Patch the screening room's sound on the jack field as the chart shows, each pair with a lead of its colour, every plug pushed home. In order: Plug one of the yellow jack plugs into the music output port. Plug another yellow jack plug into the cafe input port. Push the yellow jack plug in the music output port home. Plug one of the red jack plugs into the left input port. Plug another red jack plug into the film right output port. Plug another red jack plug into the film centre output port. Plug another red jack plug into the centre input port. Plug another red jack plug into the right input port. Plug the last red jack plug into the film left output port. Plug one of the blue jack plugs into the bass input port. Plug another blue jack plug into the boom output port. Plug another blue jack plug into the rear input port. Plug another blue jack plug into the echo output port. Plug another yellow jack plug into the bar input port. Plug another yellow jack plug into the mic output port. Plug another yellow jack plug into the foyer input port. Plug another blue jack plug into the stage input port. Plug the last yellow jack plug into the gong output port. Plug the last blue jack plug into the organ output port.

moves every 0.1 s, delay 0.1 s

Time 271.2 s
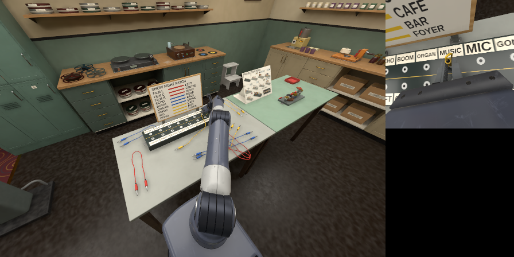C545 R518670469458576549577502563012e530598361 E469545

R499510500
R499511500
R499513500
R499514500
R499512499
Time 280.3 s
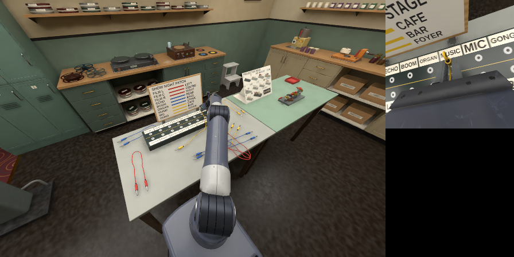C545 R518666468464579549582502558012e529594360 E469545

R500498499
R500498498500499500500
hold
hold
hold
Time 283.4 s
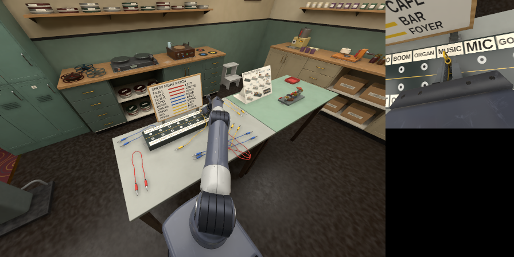C545 R519673469460577549578501563012e530599361 E469545

R500499499500500500500
hold
hold
hold
R500499499500500500513
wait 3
R501497498
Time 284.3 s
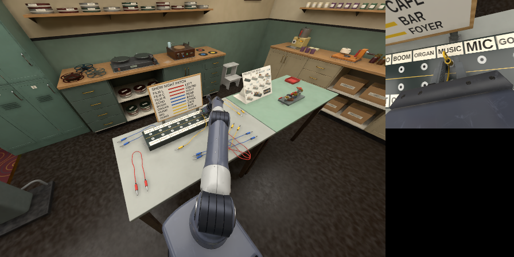C545 R519673469460578548578501563025e530600361 E469545

R502494496
R505487492
R510475487
R513463483499501500500
R513455479498502502500
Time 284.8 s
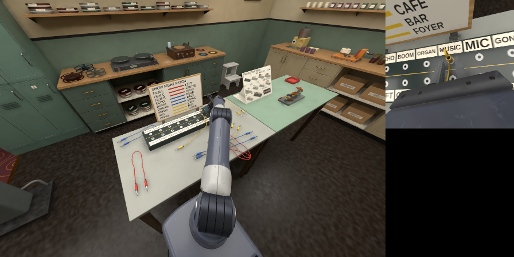C545 R521668466460577549578501563025e531592359 E469545

R508454475494505505504
R499455471489510510500
R488462467483514514500
R480469462478517517500
R475477458475519517500
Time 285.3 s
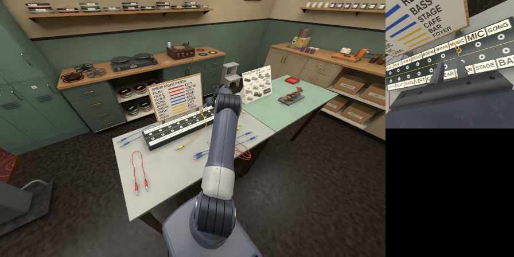C545 R521643450454579541585526545029e531565347 E469545

R472485455472518515500
R471493453471517514500
R471501452470517512500
R471508452468516510500
R472514453467515509500
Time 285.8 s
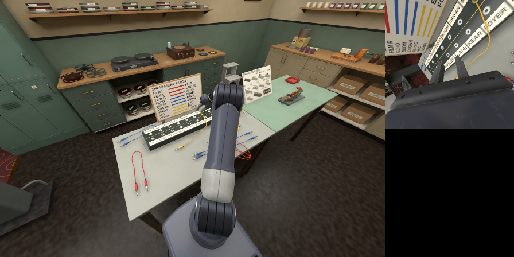C545 R507638426444581516581558492029e527555340 E469545

R474519455466515507500
R475525457466514504500
R478530461466513502500
R481534466466513501500
R483538470466513499500
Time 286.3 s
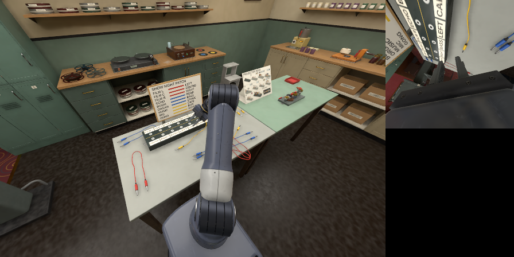C545 R495649405437576485568545442029e524557343 E469545

R487540475468512497500
R491538481473510497500
R494529487481506498500
R497518493489504498500
R499509496
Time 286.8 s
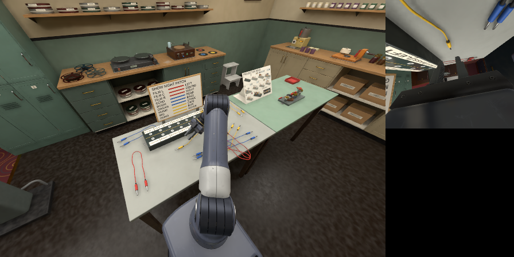C545 R488670392434563459553501415029e522575354 E469545

hold
R500500499500500500500
hold
hold
hold
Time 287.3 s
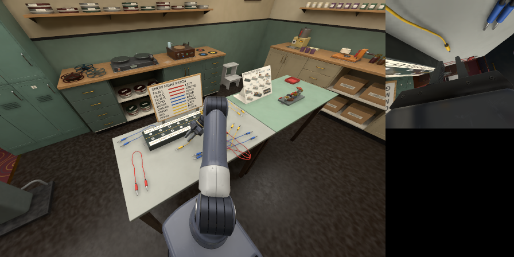C545 R488671392434563458552498415029e522576354 E469545

R495502496500500500496
R489505493
R483511489501500500500
R479516487
R480520487
R484523489
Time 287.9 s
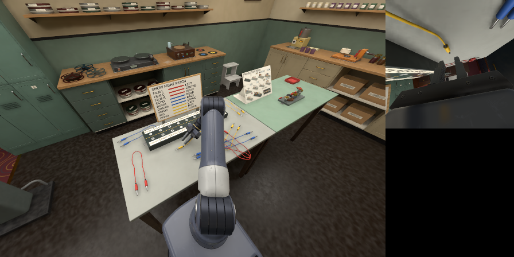C545 R481676388434563459552499415025e518576355 E469545

R489520493
R494516496
R498509498
R500504499
hold
